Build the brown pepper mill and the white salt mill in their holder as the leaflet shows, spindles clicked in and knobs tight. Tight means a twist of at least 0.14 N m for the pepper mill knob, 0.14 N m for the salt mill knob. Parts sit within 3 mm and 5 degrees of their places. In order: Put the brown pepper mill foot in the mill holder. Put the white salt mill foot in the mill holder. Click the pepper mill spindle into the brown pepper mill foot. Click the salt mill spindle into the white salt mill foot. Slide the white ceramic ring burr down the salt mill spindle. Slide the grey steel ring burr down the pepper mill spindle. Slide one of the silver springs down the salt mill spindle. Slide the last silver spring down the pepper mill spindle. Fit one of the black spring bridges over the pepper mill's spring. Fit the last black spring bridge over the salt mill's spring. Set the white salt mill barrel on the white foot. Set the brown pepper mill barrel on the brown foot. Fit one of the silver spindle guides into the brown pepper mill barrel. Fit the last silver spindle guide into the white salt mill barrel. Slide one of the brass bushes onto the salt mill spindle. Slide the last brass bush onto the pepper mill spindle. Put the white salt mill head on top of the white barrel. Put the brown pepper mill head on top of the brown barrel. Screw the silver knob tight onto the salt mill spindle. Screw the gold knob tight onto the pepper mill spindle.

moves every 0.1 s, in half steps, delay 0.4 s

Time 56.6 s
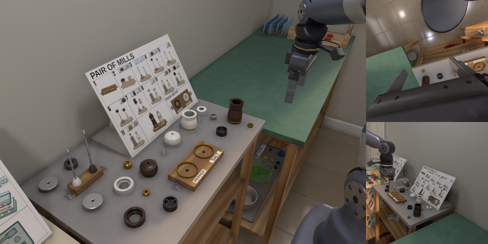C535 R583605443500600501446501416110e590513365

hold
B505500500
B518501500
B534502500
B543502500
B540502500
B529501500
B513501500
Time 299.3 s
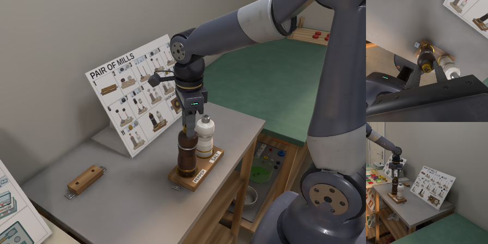C535 R504617411500600500457500590035e558513365

R503498500500394500500
R500500500500392500500
R500500500500394500500
R500500500500394500500
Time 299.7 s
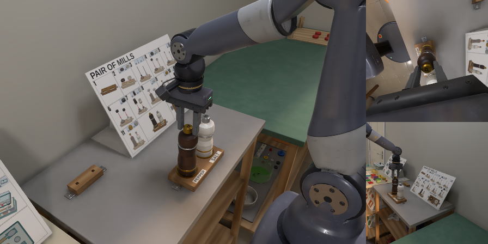C535 R504617411500600500405500531035e558513365

R503498500500392500500
R503498500500392500500
R500500500500392500500
R500500500500394500500
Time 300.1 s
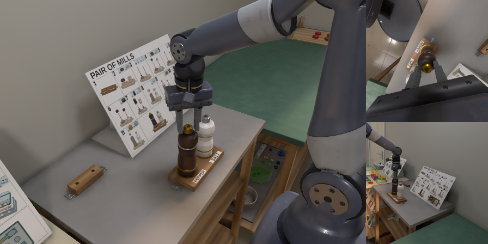C535 R504617411500600500411500454035e558513365

R500500500499394499500
R503500500499394499500
R503500500499392501500
R503498500499394501500
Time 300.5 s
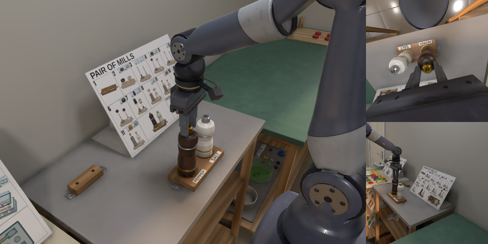C535 R504617411500600501472500404035e558513365

R500498500500392500500
R500500500500392500500
R500500500500392500500
R501500501500394500500
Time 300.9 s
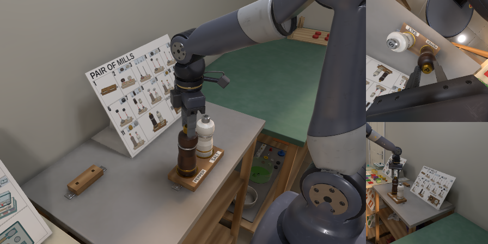C535 R504617411500600500549500413035e558513365

R501498501499394501500
R503498500499392501500
R501500499501402501500
R500500500501416501500
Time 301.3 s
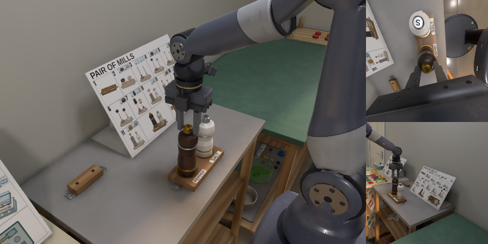C535 R504617411500600500597500476035e558513365

R500500500500442500500
R501500501500474500500
hold
hold
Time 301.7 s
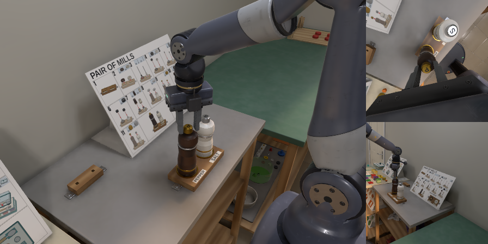C535 R504617411500600500589500546035e558513365

R501498499500500500465
hold
hold
hold
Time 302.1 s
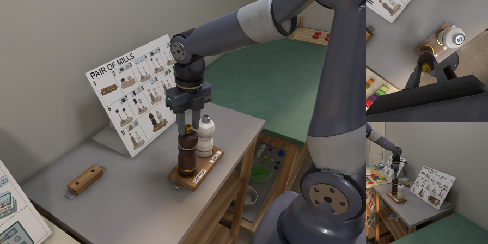C535 R504617411500600500583500556035e558513365

hold
hold
R501500501500516500500
R501500501500544500500
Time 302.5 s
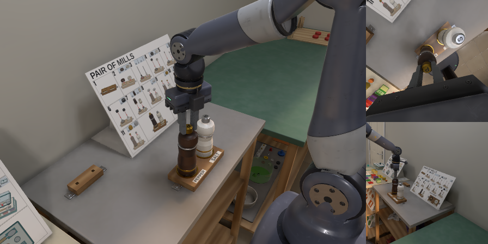C535 R504617411500600500582500557024e558513365

R501500501500572500500
R501500501500592500500
R501500501500604500500
R503500500500608500500
R504500501500608500500
